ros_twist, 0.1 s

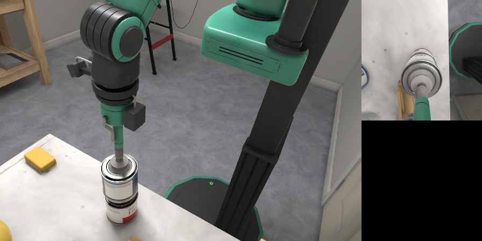R 128 516 163, 1 0 -100, 0 -100 0, 0. Camera -109 784 583, 32 -71 -63, -87 -49 11

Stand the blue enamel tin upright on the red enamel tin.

twist: {linear: {x: -0.001, y: -0.003, z: -0.007}, angular: {x: 0.00, y: 0.00, z: 0.00}}
gripper: {position: 0.000}
